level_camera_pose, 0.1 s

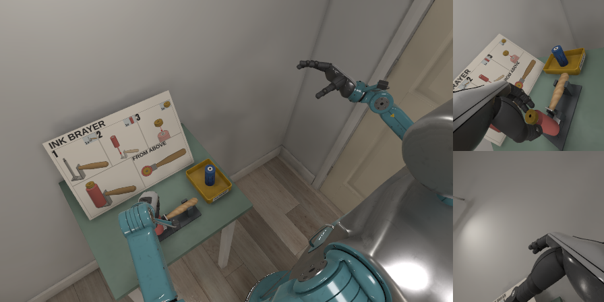R 279 558 695, -94 -4 -34, -32 -19 93, 96, tips 15 -12 123, 21 106 124, 4 106 125. L -170 853 389, 0 100 -1, 17 -1 -98, 36, tips 15 -21 124, 24 -71 125, 6 -72 125. Base. Camera 976, 5 80 60, 100 -6 0
R570639424406496466468481593096t500500500i500500500m500500500 L458713347500600499517499402036t500500500i500500500m500500500 B500500500

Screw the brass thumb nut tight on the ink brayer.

L457713347500600499562499421036t500501500
